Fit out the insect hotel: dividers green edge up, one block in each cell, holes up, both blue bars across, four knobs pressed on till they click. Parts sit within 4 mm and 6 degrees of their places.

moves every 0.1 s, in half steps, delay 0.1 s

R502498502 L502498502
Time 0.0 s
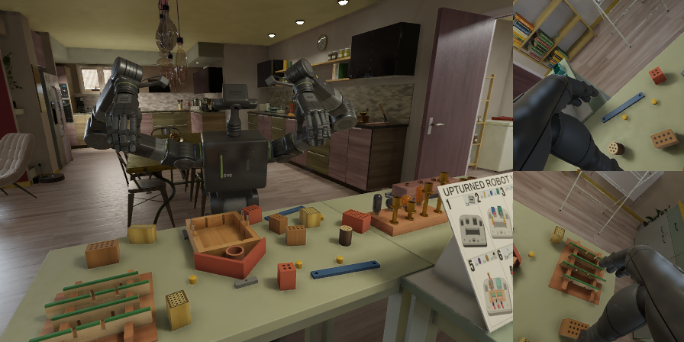C515 R417531442500600500523500403096t515488623i521606624m504606625r487607622l472604602e360529503 L538531460500600500477500597096t515512623i521394624m504394625r487393622l472396602e586518530

R501492504 L501494504
R501482506e503496493 L501482506e498502489
R501468506498500500500e504488491 L501468506498500500500e497496485
R501458506e505474493 L499458506e494484489
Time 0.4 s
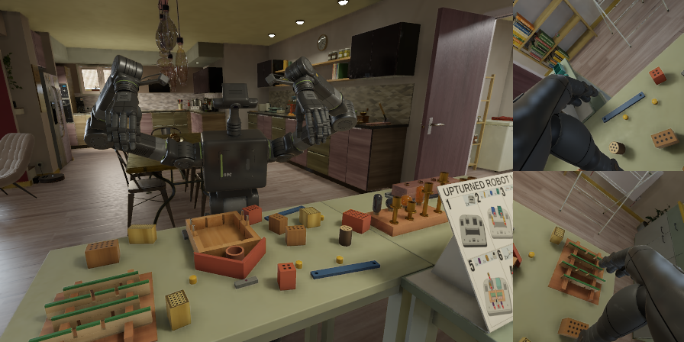C515 R417528442500600500523500403096t515488623i521606624m504606625r487607622l472604602e361529502 L538529460500600500477500597096t515512623i521394624m504394625r487393622l472396602e585518530

R501450506e507466495 L499450506e491476492
R501442504e511460494 L501442506e485470491
R502448502e509460496 L502448502e489470494
R502452500e506460499 L502454500e491468496
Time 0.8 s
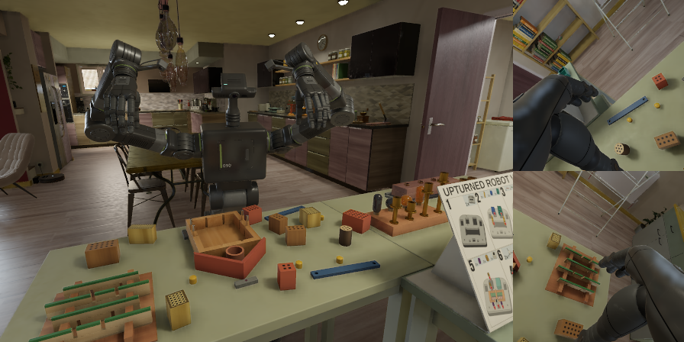C515 R416517443501600499523499403096t515488623i521606624m504606625r487607622l472604602e362522501 L538517461500600499477501597096t515512623i521394624m504394625r487393622l472396602e583513528

R502452502e506458501 L502452500e490466498
R502454502e504458503 L502456502e492466501
R502456502e503460505 L502458502e494466501
R502456502e504460503 L502458502e492468499
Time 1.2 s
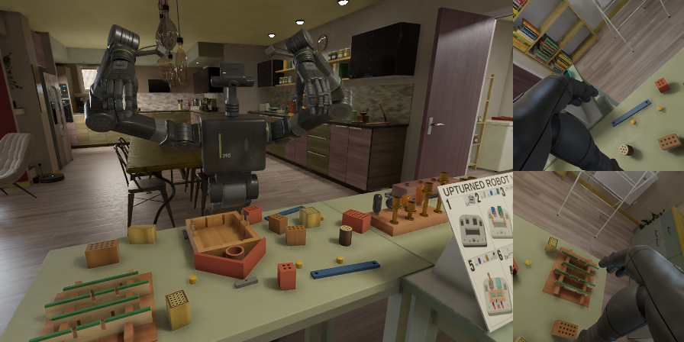C515 R416508443500600500523500403096t515488623i521606624m504606625r487607622l472604602e364513501 L538508461500600500477500597096t515512623i521394624m504394625r487393622l472396602e581506527

R502456500e504460501 L502456500e492468499
R502454500e504458501 L502456500e492466499
R502454500e504458501 L502456502e492466499
R502456502e504460501 L502456502e492468497
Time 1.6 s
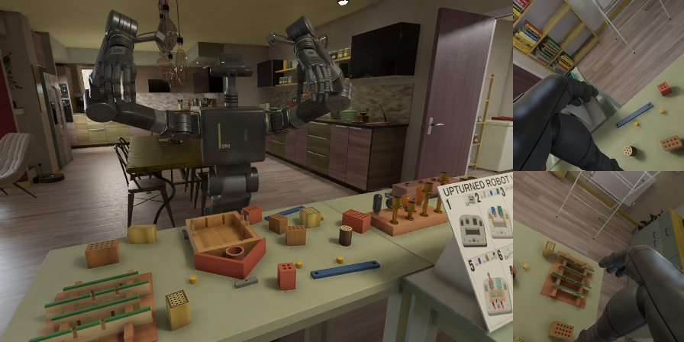C515 R416499442500600500523500403096t515488623i521606624m504606625r487607622l472604602e365505501 L538500460500600500477500597096t515512623i521394624m504394625r487393622l472396602e580499527

R502456502e504460499 L502456502e492466497
R502454502e504460499 L502456500e493468495
R502454500e507458497 L502454500e491468492
R502458500e505462497 L502460500e491472492
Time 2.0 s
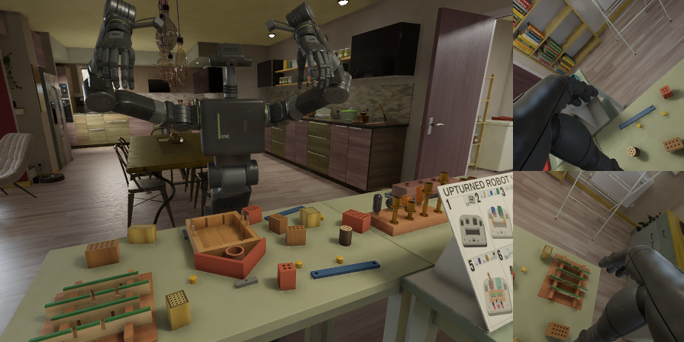C515 R416490442500600500523500403096t515488623i521606624m504606625r487607622l472604602e365496501 L538490460500600500477500597096t515512623i521394624m504394625r487393622l472396602e578492526

R502468502e502468498 L502470502e496480491
R502480502e501480496 L502480502e496492489
R502490502500500500500e503494496 L502490502500500500500e494502489
hold
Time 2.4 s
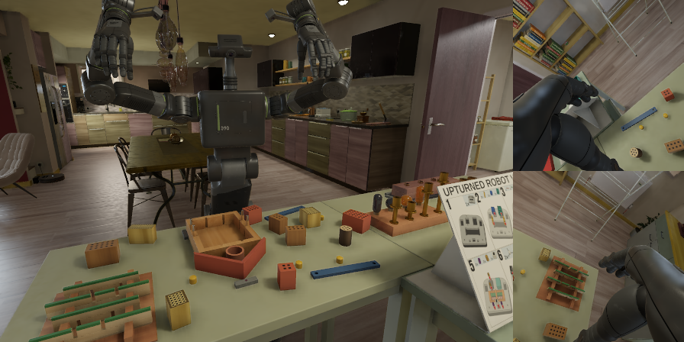C515 R416485442500600500523500403096t515488623i521606624m504606625r487607622l472604602e366490501 L538485460500600500477500597096t515512623i521394624m504394625r487393622l472396602e577488524

hold
hold
hold
B500499501
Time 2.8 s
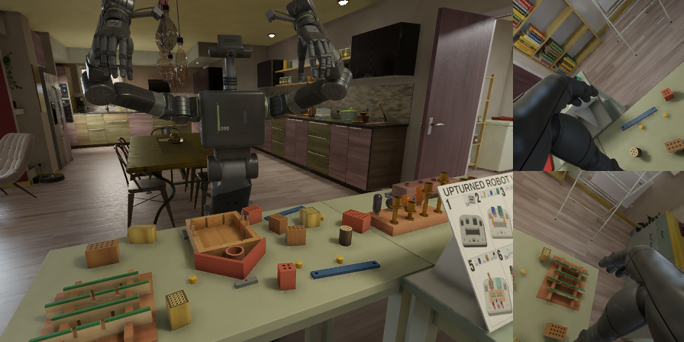C515 R416485442500600500523500403096t515488623i521606624m504606625r487607622l472604602e366490501 L538485460500600500477500597096t515512623i521394624m504394625r487393622l472396602e576489524

B502493506
B506482516
B510469527
B514458536
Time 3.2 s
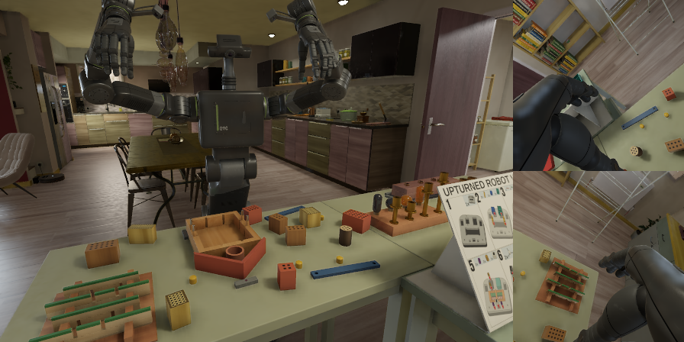C515 R418484439500600499526500403096t515488623i521606624m504606625r487607622l472604602e365490497 L539485460500600500474500597096t515512623i521394624m504394625r487393622l472396602e574489524

B517451542
B519446546
B519446547
B518448545
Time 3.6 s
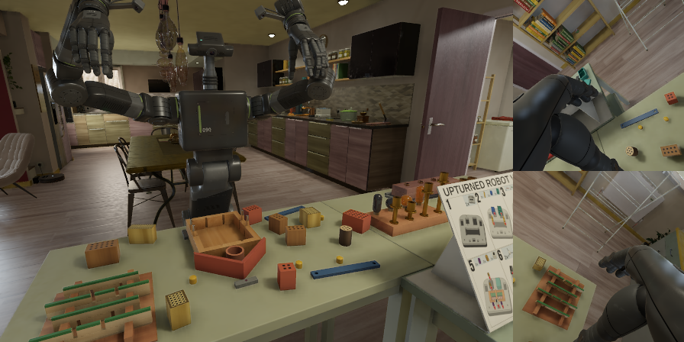C515 R415485419500600500538500407096t515488623i521606624m504606625r487607622l472604602e357490474 L532485456500600500462500593096t515512623i521394624m504394625r487393622l472396602e562488525

B516455540
B513463533
B509472525
B505483515
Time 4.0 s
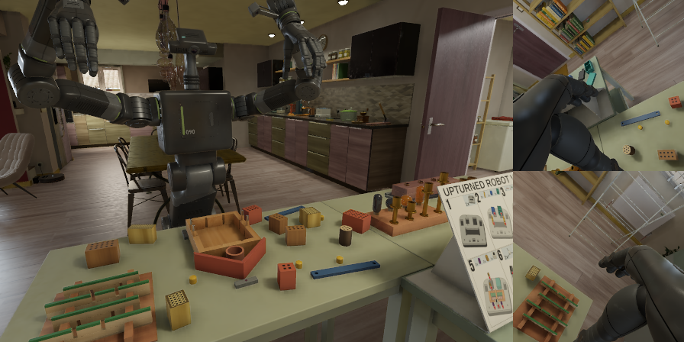C515 R417485403500600500548500412096t515488623i521606624m504606625r487607622l472604602e353490449 L529485452500600500452500588096t515512623i521394624m504394625r487393622l472396602e551489525

hold
hold
hold
hold
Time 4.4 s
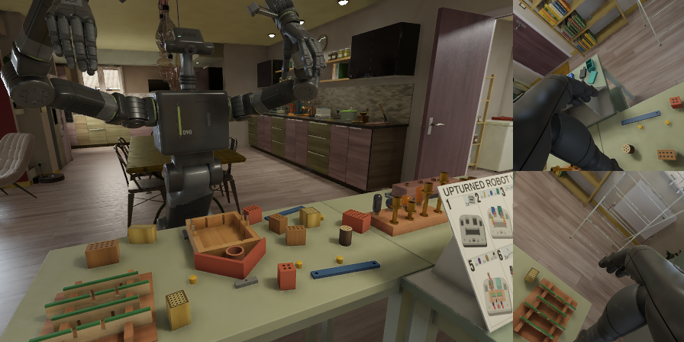C515 R418485402500600500549500413096t515488623i521606624m504606625r487607622l472604602e353490443 L529485453500600500451500587096t515512623i521394624m504394625r487393622l472396602e548489525

hold
hold
hold
hold
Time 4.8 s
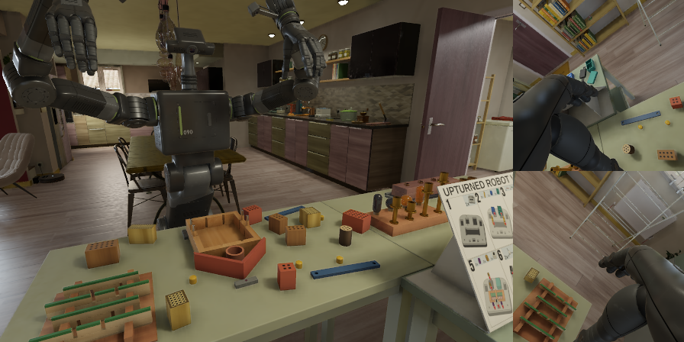C515 R417485401500600500549500413096t515488623i521606624m504606625r487607622l472604602e353490444 L529485452500600500451500587096t515512623i521394624m504394625r487393622l472396602e548489524

hold
hold
hold
Lr500501500
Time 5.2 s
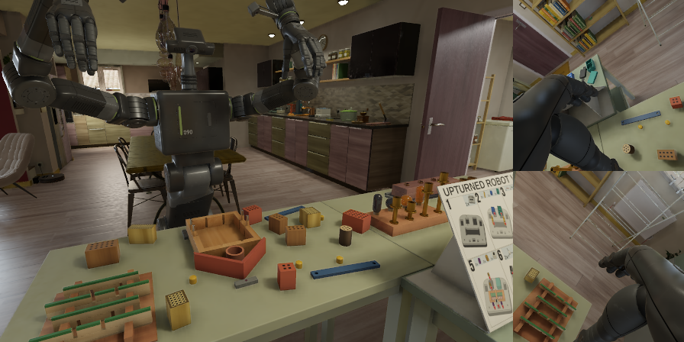C515 R418485401500600500549500413096t515488623i521606624m504606625r487607622l472604602e353490444 L529485452500600500451500587096t515512623i521394624m504394625r487393622l472396602e548489524

Li501500500m501500500r500518501l500505503
Li502500500r500547490l503533506
Li502500500m502500500r502562461l507560489
Lr503543450l507556460
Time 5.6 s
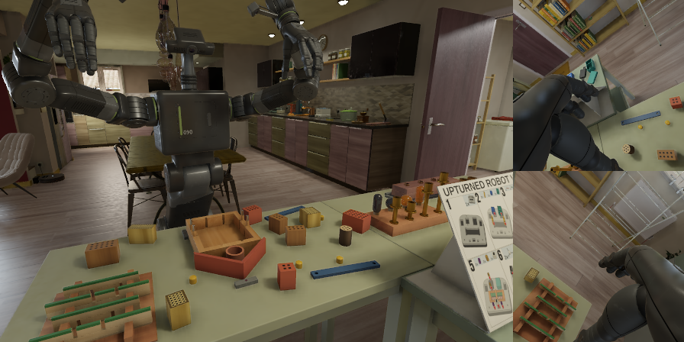C515 R417485401500600500549500413096t515488623i521606624m504606625r487607622l472604602e353490444 L529485452500600500451500587096t515512623i522395624m505394625r487430617l474419609e548489524

Lr502517459l502528455
Ll501504470
Ll500499490
Lr500500497l501500496
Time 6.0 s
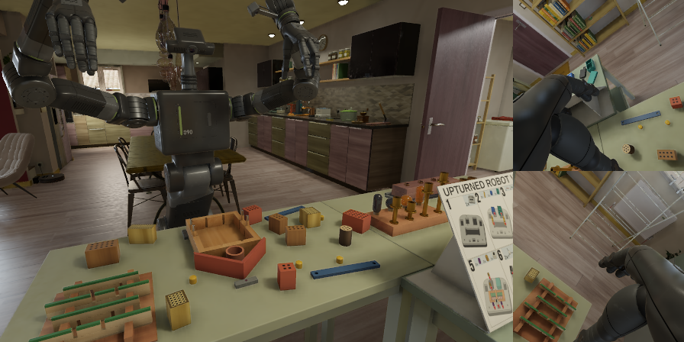C515 R417485401500600500549500413096t515488623i521606624m504606625r487607622l472604602e353490444 L529485452500600500451500587096t515512623i523394624m506394625r490460568l478461562e548489524

Rr500499500
Ri501500500m501500500r500482501l500495503
Ri502500500r501452490l503467506
Ri502500500m502500500r502438461l507440489
Rr502458450l507444460
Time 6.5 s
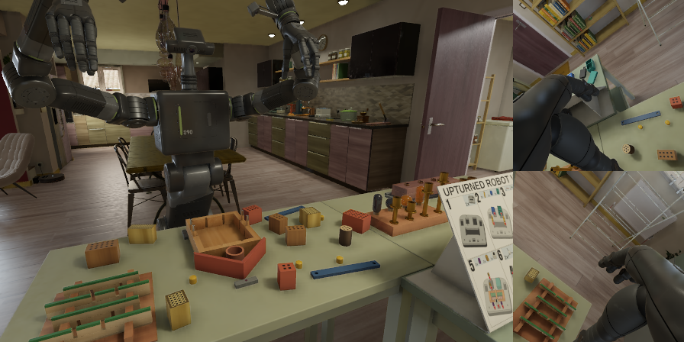C515 R417485401500600500549500413096t515488623i522605624m505606625r488583622l473593607e353490444 L529485452500600500451500587096t515512623i523394624m506394625r490460566l479461560e548489524

Rr501484462l502472455
Rr501498481
Rl500502491
R501498503t500502501i500495501m500498500r500500496l501500496 Lt500498501i500505501m500502500
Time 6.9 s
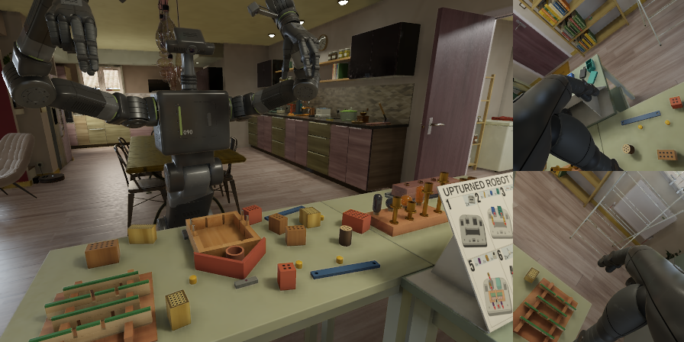C515 R417485401500600500549500413096t515488623i523606624m506606625r490540570l478539564e353490444 L529485452500600500451500587096t515512623i523394624m506394625r490460566l479461560e548489524

R499496497499502502500t500507501i500489501m500492500 L505496503t500493501i500511501m500508500
R500496491497502505500t500511501i501486501m500488500 L512494504t500489501i501514501m500512500e504490511
R500498478494504513500t500512501i501488500m500488500 L531494505500498500500t500487501i501512500m500512500e511482528
R501502467489508517500t500512500i500489500m500488500 L555498507t500488500i500511500m500512500e518480540
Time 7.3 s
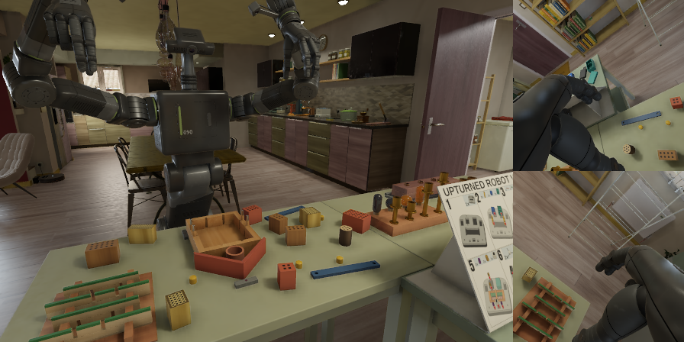C515 R417485400499600499548500412087t515495624i523594626m506599625r490540567l479539560e353490443 L530485452500600500451500587087t515505624i523406626m506402625r490460566l479461560e548488525

R502510461488510519500t500512500i500489500m500488500 L572506509500496500500t500489500i500504500m500511500e521496538
R501518458490508520500t500512500i500489500m500488500 L580516509t500495500i500504500m500505500e522510531
R501530458490508520500t500512500i500488500m500488500 L581528507500496500500t500496500
R498538463491508518500t500511500i500488500m500488500 L581536507t500483499i499510500m500507499r500499498l500500498
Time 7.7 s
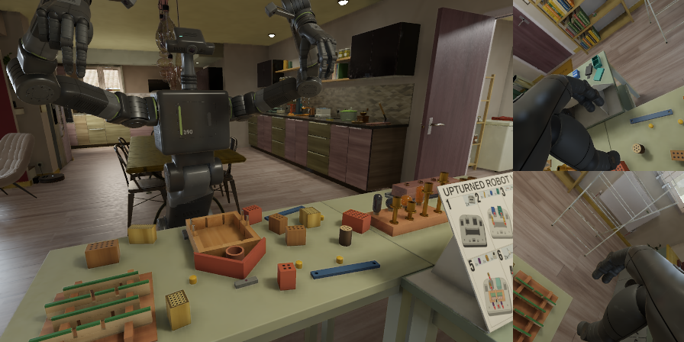C515 R417487391486599493543500410057t515510624i524580626m506583625r490540567l479539560e358488442 L543486453500600500449500586062t515492624i524415626m506415625r490460566l479461560e552486532

R498546477494506513500t500510500i500494500m500488500 L581546507498496499500t500498500i500501500m500502500r500499500l500499500
R500554491t500509500i500495500m500495500 L581554507498496499500i500498500r500500501l500500501
R499564502t500503500m500495500 L577564507500496500500l500500501
R498572504t500504500 L570572508500496500500
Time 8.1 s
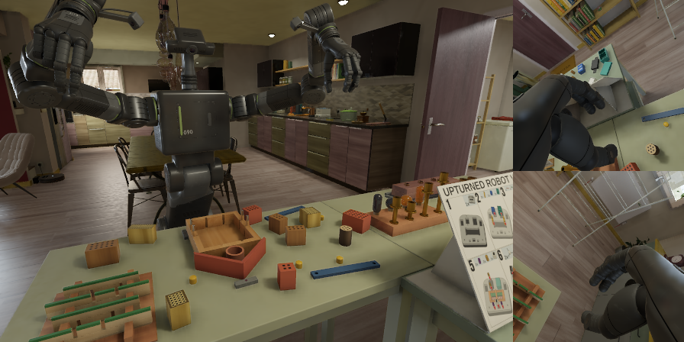C515 R416497385476597490540500408032t515523625i524569626m506569625r490540567l479539560e358492441 L560496454500600500447500585054t515487625i524418626m506417625r490460566l479461559e557493538

R499580502t500508498i499495499m500495499r500500499l500500499 L551578506
R499586502t500501500i500499500m500499500 L531584505t500501500
R499590502t499500500 L513590502
R499592502t500498500 L504592502
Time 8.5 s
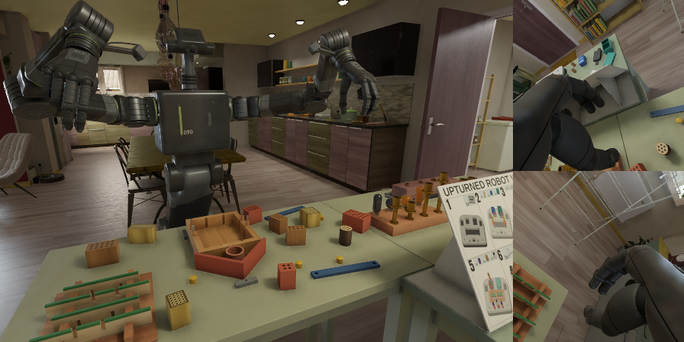C515 R416514385476597490540500408021t515529624i523565625m506565625r490540566l478539560e352500441 L572512455500600500445500584058t515489625i524417626m506417625r490460566l479461560e561503543

R499594502i500501500 L499592502
R498592504 L498590504
R498592504t500500501 L498590504
R499592502 L499590502
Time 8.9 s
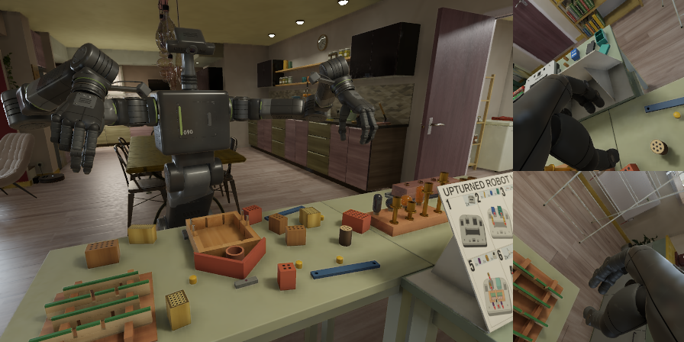C515 R416534385476597490540500408024t515527624i524566626m506566625r490540566l478539559e348507443 L572532455500600500445500584058t515490625i524417626m506417625r490460566l479461560e563513549

R499594502 L499592502
R499592502 L499592502e501532516
R501592503 L499592502
R499594502 L499592502
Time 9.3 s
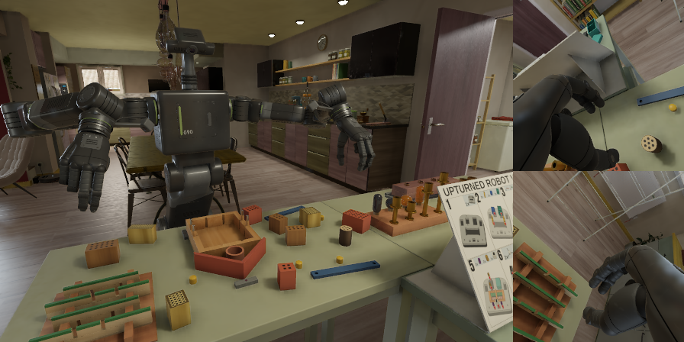C515 R416553385476597490540500408025t515527625i524567626m506566625r490540566l478539559e345514444 L572552455500600500445500584058t515490625i524417626m506417625r490460566l479461560e563521552

R499592502 L499590502
R499588502 L501588503
R499582502 L499582502
R499580502 L498578504
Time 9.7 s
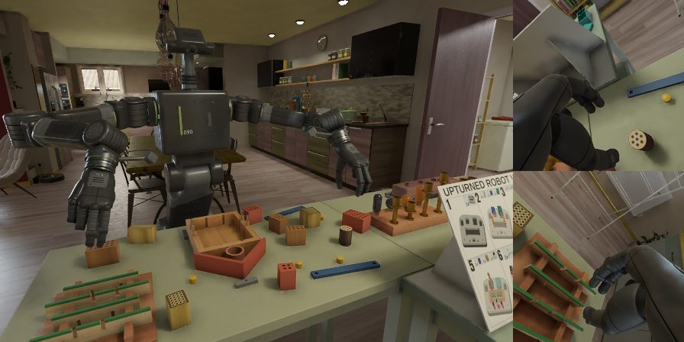C515 R416573385476597490540500408024t515527625i524567626m506566625r490540566l478539559e345520445 L572571455500600500445500584058t515490625i524417626m506417625r490460566l479461560e563529554

R501570503e511518496 L499568502
R499560502 L499560502e496518500
R499548502 L499552502
R499544502 L499542502
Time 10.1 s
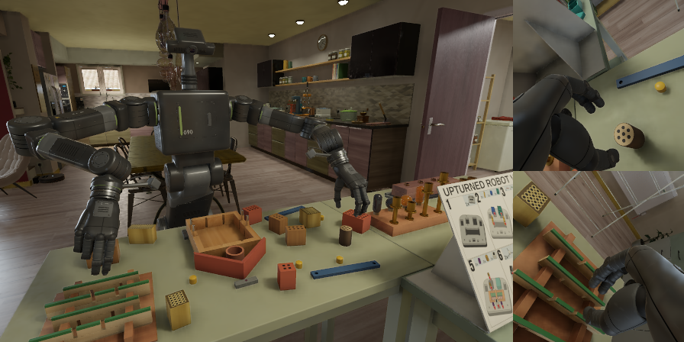C515 R416588385476597490540500408024t515527625i524567626m506566625r490540566l478539559e346525444 L572586455500600500445500584058t515490625i524417626m506417625r490460566l479461560e561534555

R499534502 L499534502
R499524502 L499524502
R499514502 L499516502
R499510502 L499510502
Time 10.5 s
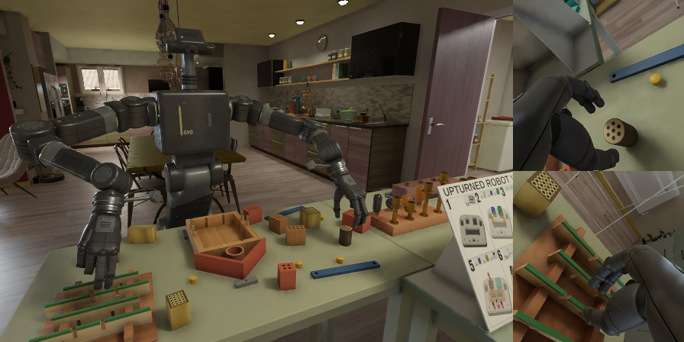C515 R416596385476597490540500408024t515527625i524567626m506566625r490540566l478539559e348528444 L572594455500600500445500584058t515490625i524417626m506417625r490460566l479461560e560537554

R499504502 L501504503
hold
R501498503
hold
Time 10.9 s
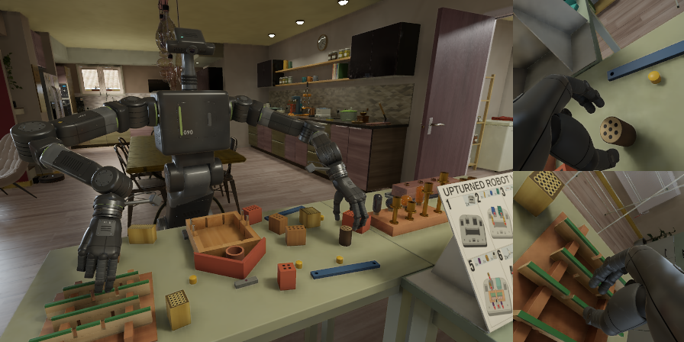C515 R416598385476597490540500408024t515527625i524567626m506566625r490540566l478539559e348528444 L572596455500600500445500584058t515490625i524417626m506417625r490460566l479461560e560538554

L499498502
R499498502
hold
hold
R499496502 L499496502
R496494503 L498494504
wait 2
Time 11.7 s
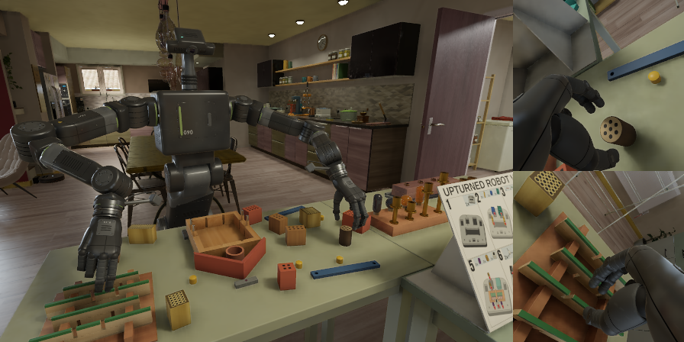C515 R416598386476597490540500408024t515527625i524567626m506566625r490540566l478539559e348528444 L572595455500600500445500584058t515490625i524417626m506417625r490460566l479461560e560538554

L499498502
hold
R501502503t500506500i500495500m500495500
R501508503
R500516504t500507500i500494500m500495500
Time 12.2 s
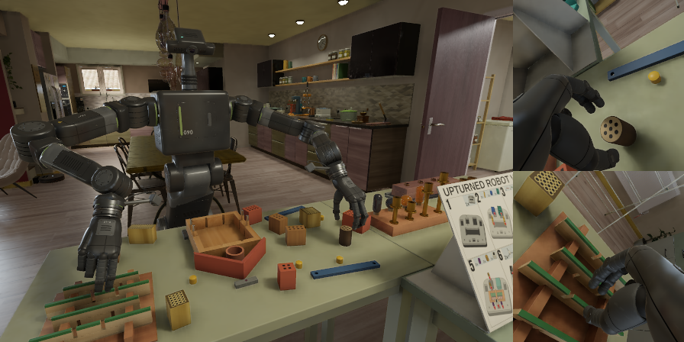C515 R416598386476597490540500408019t515530625i524564626m506564626r490540566l478539559e348528444 L572595455500600500445500584058t515490625i524417626m506417625r490460566l479461560e560538554

R502522505t500506500i500494500m500495500
R501526507t500506500i500494500m500495500
R502522505t500506500i500494500m500494500
R500514504i500494500m500494500
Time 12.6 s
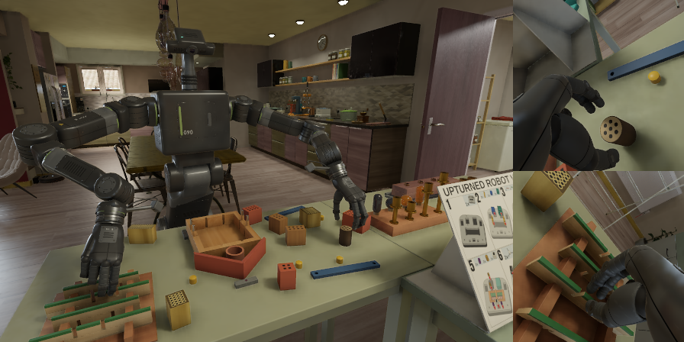C515 R416603386476597490540500408005t515537625i524557626m506557626r490540566l478539559e349530444 L572595455500600500445500584058t515490625i524417626m506417625r490460566l479461560e560538554

Rt500501499i500494499m500494499
Rt501507498i499497499m500498499
Rt501512496i499497498m500498498r500500499l501500499
Rt502517495i498496498m500497498r500500497l501500497
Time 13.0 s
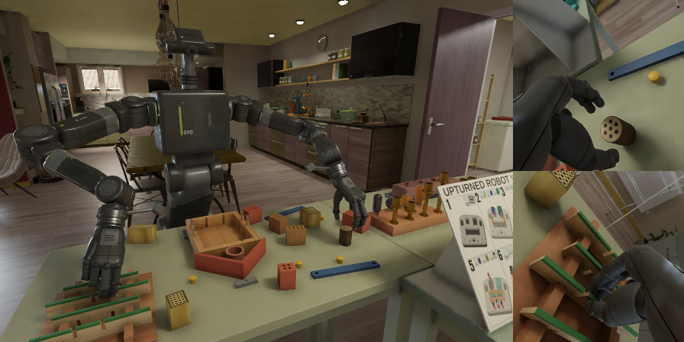C515 R416604387476597490540500408002t515537625i524554626m506554626r490540566l478539559e349531444 L572595455500600500445500584058t515490625i524417626m506417625r490460566l479461560e560538554

Ri498494497m500495497
Rr500500497l501500497
Ri499493497m499494497r500500497
Rl501501498
R500494500i499493498r500500497l500500498
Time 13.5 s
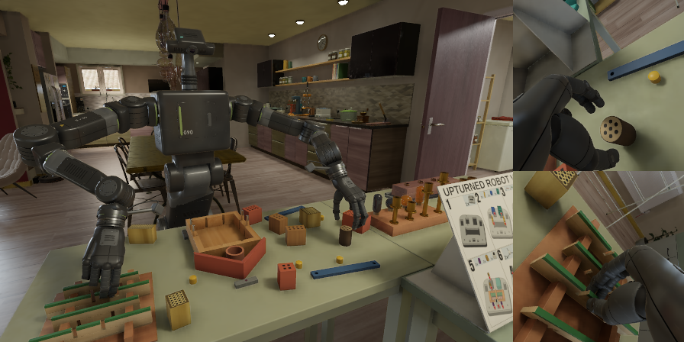C515 R416605387476597490540500408001t515539625i523555625m506555625r490540561l479539556e349531444 L572595455500600500445500584058t515490625i524417626m506417625r490460566l479461560e560538554

R500486500
R501466503500498500500r500501497l500500498
R504438506500496500500
R514416521500490500500
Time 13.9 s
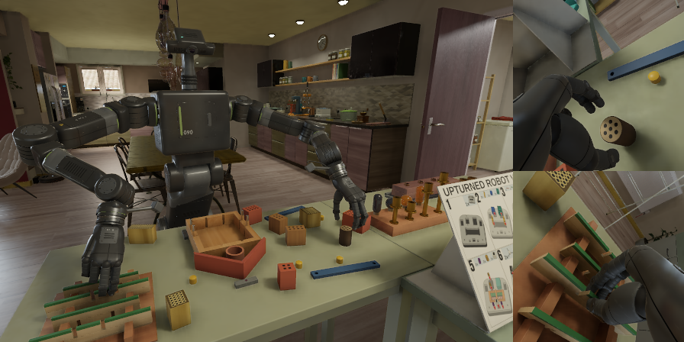C515 R416602387476597490540500408001t515539625i524555626m506555625r490540559l479539553e348530444 L572595455500600500445500584058t515490625i524417626m506417625r490460566l479461560e560538554

R532408543500478500500r500501499l500501499
R549414567500464500500
R564434586500452500500
R574456598500444500500r499501499l500501499
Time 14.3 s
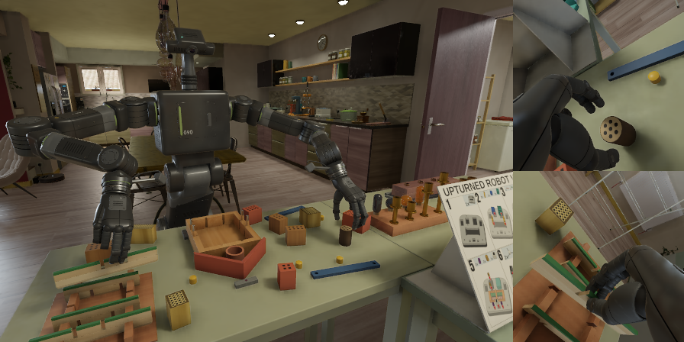C515 R423585394478597486553500415001t515539625i524555626m506555625r490541557l478540552e345524445 L572595455500600500445500584058t515490625i524417626m506417625r490460566l479461560e560538555

R577480601500444500500
R578494602500442500500e524500488
R578500602500442500500r500502499e530502484
R576502599500444500500e534502481
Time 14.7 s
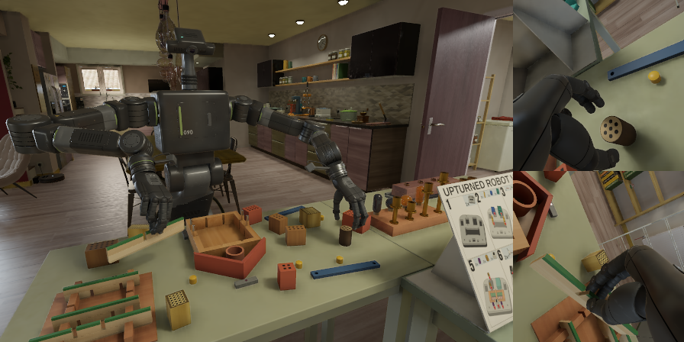C515 R439579415485596478583500444001t515539625i524555626m506555625r490542556l478541551e347523444 L572595455500600500445500584058t515490625i524417626m506417625r490460566l479461560e560538554

R575510600502444501500
R575516600503444499500
R575524600501442498500
R574528598501444498500
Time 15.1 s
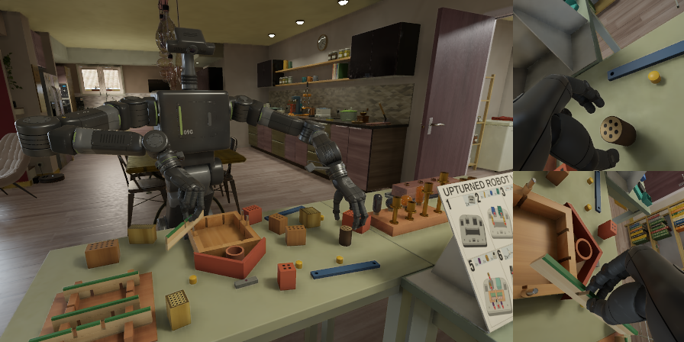C515 R455581435495597474598500482001t515539625i524555626m506555625r490543555l478541551e357524439 L572595455500600500445500584058t515490625i524417626m506417625r490460566l479461560e560538554

R574530598500444500500
R571528594500446500500e587494479
R562526585501452498500e591464479
R549518563501464498500e580454484
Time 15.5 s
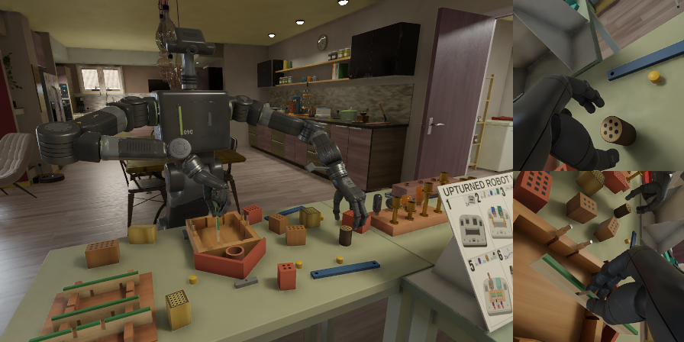C515 R471588455505597474598500522001t515539625i524555626m506555625r490543555l478541551e373527435 L572596455500600500445500584058t515490625i524417626m506417625r490460566l479461560e560538554

R527512536501478498500e551464492
R511504519501490498500
hold
hold
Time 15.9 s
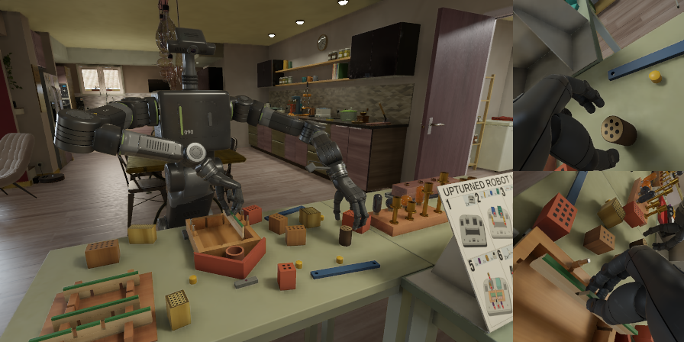C515 R479591464511596476592500540001t515539625i524555626m506555625r490543555l478541551e385520433 L572596455500600500445500584058t515490625i524417626m506417625r490460566l479461560e560538555

R498498499500500500500
hold
hold
R496498503
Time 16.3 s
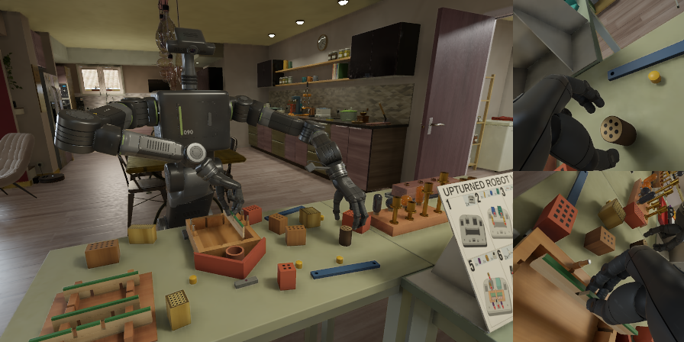C515 R479591465511597476592500540001t515539625i524555626m506555625r490543555l478541551e385520433 L572596455500600500445500584058t515490625i524417626m506417625r490460566l479461560e560538555

R494498504501500498500e498492499
R493500505502500496500e494494499
R494500504503500495500e496492500
R493502505503500495500e496494500
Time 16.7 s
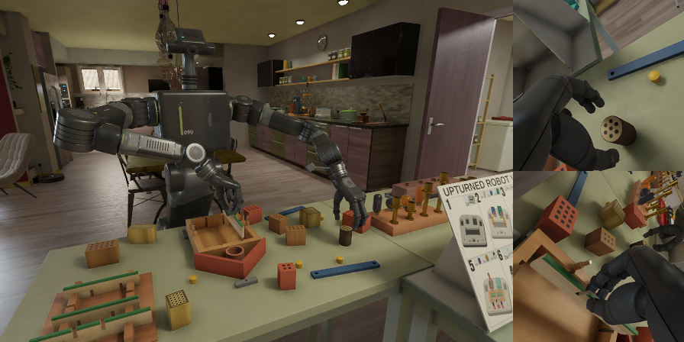C515 R479591465512597477592498540001t515539625i524555626m506555625r490543555l478541551e385520433 L572596455500600500445500584058t515490625i524417626m506417625r490460566l479461560e560538555

R493502505t502513496i498492497e494496499
R493504505502500496500e496498500
R496506503e500498500
R497508501e504498500
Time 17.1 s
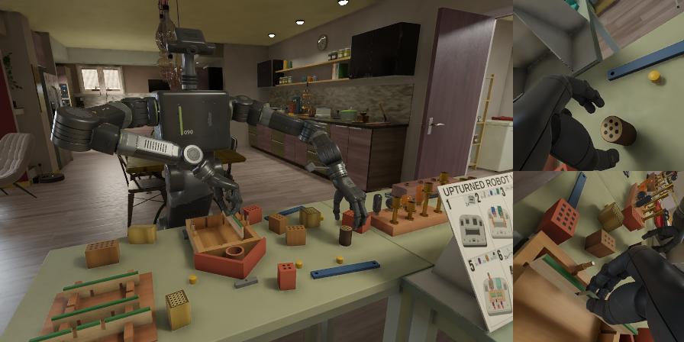C515 R478592466515597478592495540001t515539625i524555626m506555625r490543555l478541551e383519433 L572595455500600500445500584058t515490625i524417626m506417625r490460566l479461560e560538555

R497508501
R497508501
R497508501
R497510501
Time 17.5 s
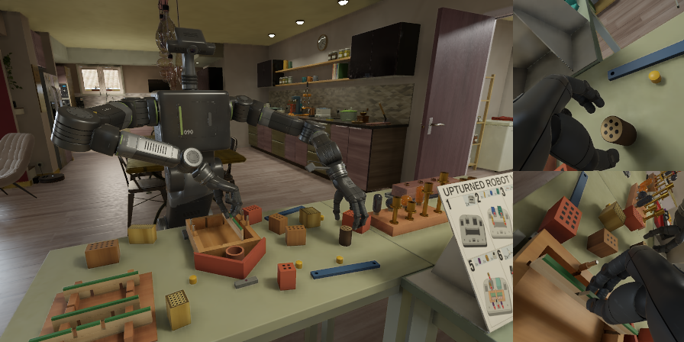C515 R478594466515597479592495540001t515539625i524555626m506555625r490543555l478541551e384519433 L572596455500600500445500584058t515490625i524417626m506417625r490460566l479461560e560538554

R497510501
R499508502
R499508502
R497508501
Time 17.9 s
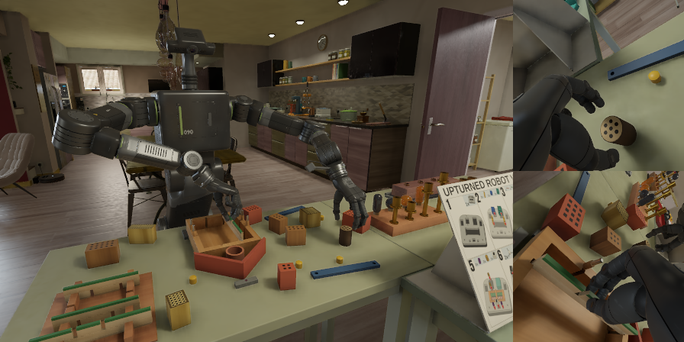C515 R478596466515597479592495540001t515539625i524555626m506555625r490543555l478541551e384521433 L572596455500600500445500584058t515490625i524417626m506417625r490460566l479461560e560538554

R497508501
R497508501
R497508501
R497508501
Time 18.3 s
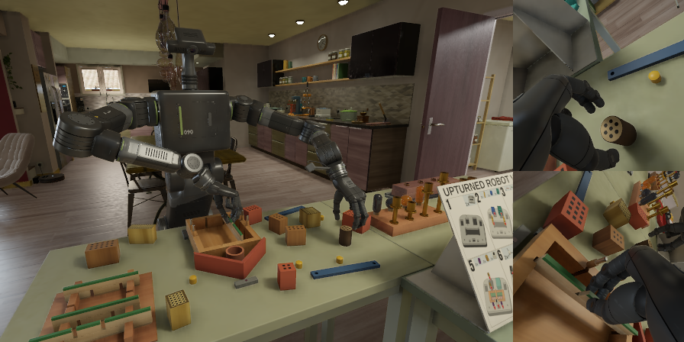C515 R478599466515597479592495540001t515539625i524555626m506555625r490543555l478541551e384523433 L572596455500600500445500584058t515490625i524417626m506417625r490460566l479461560e560538554

R497508501
R499510502
R499510502
R497508501
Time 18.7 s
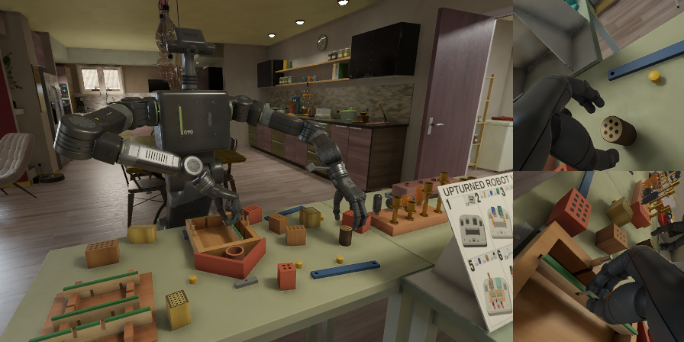C515 R478601466515597479592495540001t515539625i524555626m506555625r490543555l478541551e384524434 L572596455500600500445500584058t515490625i524417626m506417625r490460566l479461560e560538554

R498506499
R497506501
hold
R497500501
